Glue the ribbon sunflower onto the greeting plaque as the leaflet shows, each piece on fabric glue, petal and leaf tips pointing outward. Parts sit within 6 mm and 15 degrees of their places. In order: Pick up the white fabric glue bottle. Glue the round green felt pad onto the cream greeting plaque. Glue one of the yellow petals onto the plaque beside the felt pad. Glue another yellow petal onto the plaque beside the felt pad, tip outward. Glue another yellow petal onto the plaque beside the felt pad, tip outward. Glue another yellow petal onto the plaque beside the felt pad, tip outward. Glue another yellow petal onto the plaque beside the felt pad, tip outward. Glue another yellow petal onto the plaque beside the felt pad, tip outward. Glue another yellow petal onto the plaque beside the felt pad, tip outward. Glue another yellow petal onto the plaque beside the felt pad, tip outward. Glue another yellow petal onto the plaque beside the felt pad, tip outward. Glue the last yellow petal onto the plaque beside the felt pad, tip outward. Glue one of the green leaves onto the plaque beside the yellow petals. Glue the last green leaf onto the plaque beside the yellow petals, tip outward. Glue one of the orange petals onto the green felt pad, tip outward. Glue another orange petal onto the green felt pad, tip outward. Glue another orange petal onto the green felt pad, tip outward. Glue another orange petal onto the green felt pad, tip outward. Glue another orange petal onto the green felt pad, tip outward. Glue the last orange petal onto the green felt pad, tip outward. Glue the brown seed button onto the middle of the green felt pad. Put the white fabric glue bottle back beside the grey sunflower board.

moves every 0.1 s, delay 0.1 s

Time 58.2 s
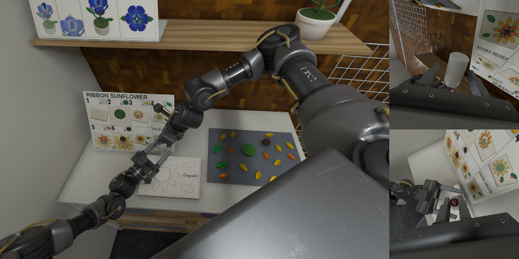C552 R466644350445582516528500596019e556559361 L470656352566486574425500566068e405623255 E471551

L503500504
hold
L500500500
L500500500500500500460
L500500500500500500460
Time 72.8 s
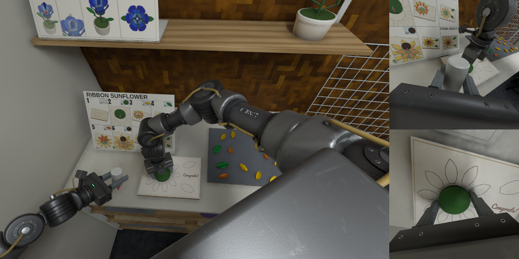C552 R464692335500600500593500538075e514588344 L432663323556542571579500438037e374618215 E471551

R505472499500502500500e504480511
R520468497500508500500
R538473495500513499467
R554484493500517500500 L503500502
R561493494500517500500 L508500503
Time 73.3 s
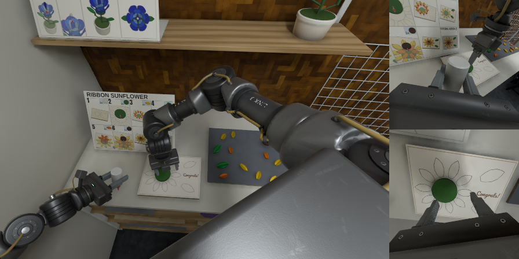C552 R474680334500600501596499526073e521581351 L432663323556542571579500438037e374618215 E471551

R565499496499518500500 L513501506
R564500498499518500500 L516502507
R563500501499518500500 L519502510
R563500503500517499500e561496505 L522503511
R563500504500517499500e561494501 L524504512
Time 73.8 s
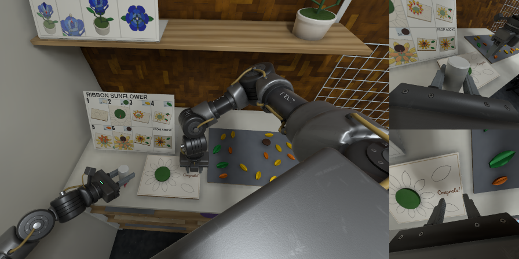C552 R504679333500600500600500497042e549582357 L438664326556542571579500438037e377620219 E471551

R563500505500517499500e563493497 L524505511
R563500505500517500500e566493492 L523506511
R564500506500518500500 L523507511e514507516
R563500504500517500500 L523508511
R563500503500517500500 L522509511
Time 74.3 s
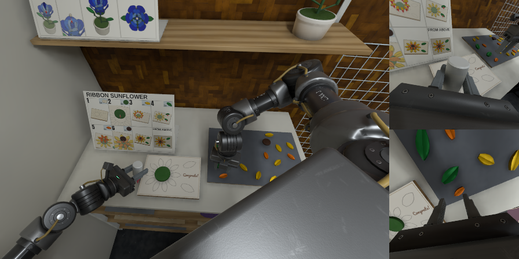C552 R534679336500600501595500468042e580579355 L450667332556542571579500438037e384625226 E471551

R563501500500517500500 L519510510
R563502498500518500500 L517509508
R563504494500518500500 L513507506
R562506490500517500500 L508505503
R560508486500517500500 L504502502
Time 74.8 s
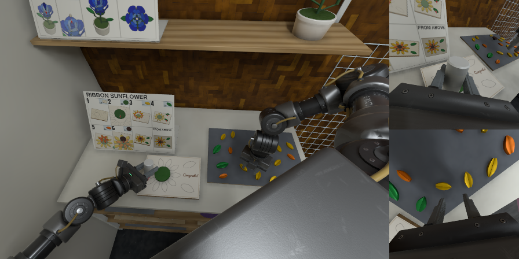C552 R564681335500600500581500442042e611573341 L458671336556542571579500438037e391628231 E471551

R558509484500517500500 L501501500
R550508484500515500500
R540507486500512500500
R522504492
hold
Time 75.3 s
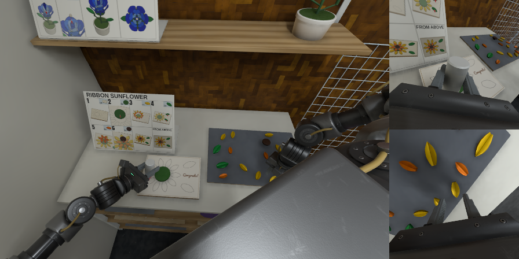C552 R589685328500600500565500424042e629567326 L459671337556542571579500438037e392629232 E471551

R500500500
hold
R500500500
R499507500500501500500 L500503500
R497519500 L501509501
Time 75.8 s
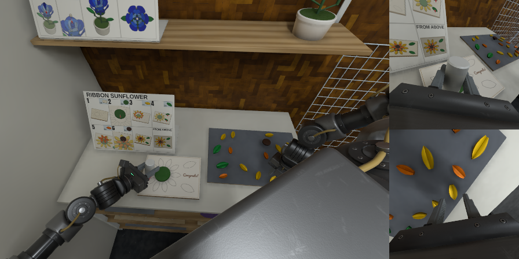C552 R590685327500600500565500424042e630566324 L459671337556542571579500438037e392629232 E471551

R496524500500502500500 L501513502
R498518500 L501512502
R500509500 L500507501
L500503499
hold
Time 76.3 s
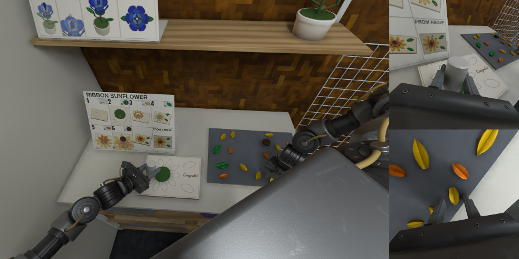C552 R589693327500600500563500422042e626572327 L459676337556542571579500438037e394630233 E471551

hold
R499500501500500500472
hold
hold
R500499500
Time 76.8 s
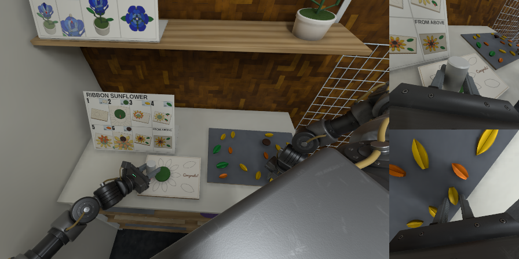C552 R589693328500600500563500422023e626572327 L459675337556542571579500438037e394630233 E471551

hold
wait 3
R500487500 L500492499
R497474501 L497481500
R485465504 L484471504
R470467507500501500500 L470471508
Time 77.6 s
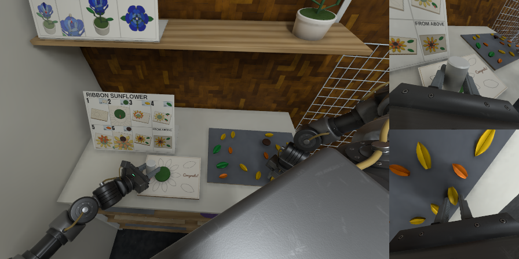C552 R588688327500600500563500422022e628569326 L459673337556542571579500438037e393629232 E471551

R455479511e478504525 L457481513
R446491514500501499500e463513537 L450491516
R441499514500501499500e453519541 L446497517
R440501511e448519539 L446497517
R441501506500502500500e445518535 L447497516
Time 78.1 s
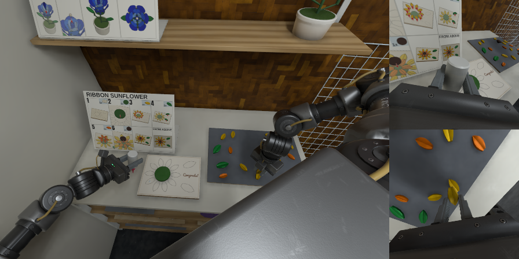C552 R568679333500600501562500421022e617571337 L439664343556542571578500438037e383620235 E471551

R440500504e442516532 L448497514
R441500502e441514528 L456498512
R440500500500501500500 L466498510
R440500498500502500500 L482499506
R441500496 L493499503
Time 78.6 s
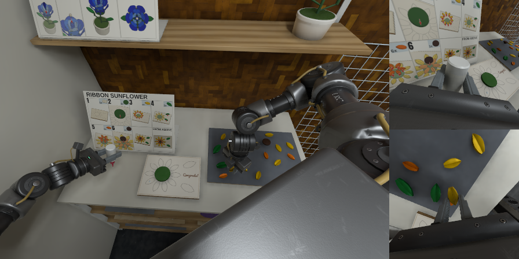C552 R539679335500600501560500420022e589579352 L417663350556542571578500438037e378612240 E471551

R441500495500501500500
R441500493500501500500
R441500493500502500500e437505504
R440500492
R441500492500501500500
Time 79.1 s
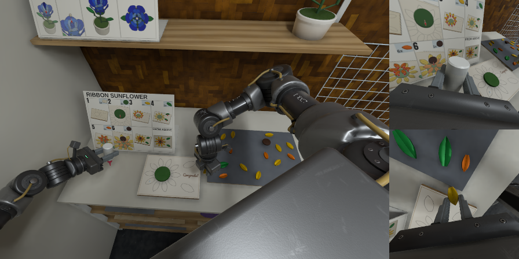C552 R511680332501600500558500418022e559584357 L415663351556542571579500438037e378612241 E471551

R442501491500501500500
R441502492
R441504492500502501500
R442506492
R442508493e447503479
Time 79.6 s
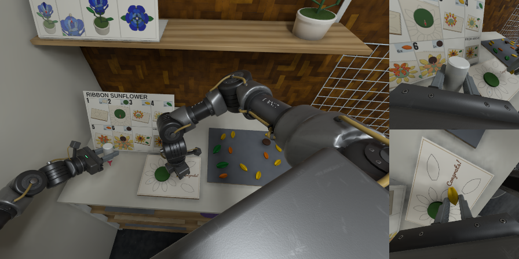C552 R482680329501600500556500417022e531586352 L415663351556542571579500438037e378612241 E471551

R442510494501501500500
R443511496
R452511496501501500500
R463508498500501501500
R479505499500501501500
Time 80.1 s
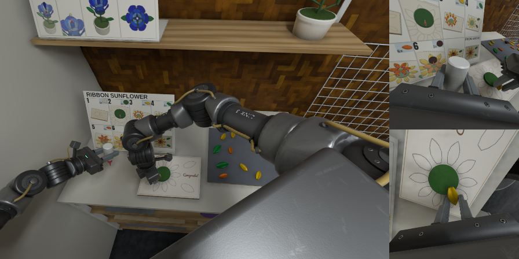C552 R455685326501600500554500416022e506589340 L415663351556542571579500438037e378612241 E471551

hold
hold
hold
hold
R500507501
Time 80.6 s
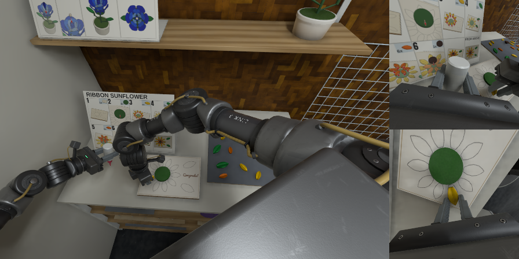C552 R449687326500600500554500416022e502589336 L415663350556542571579500438037e378612241 E471551

R500513501
R500514501
R500510500
R500506500
R500503500500500500510
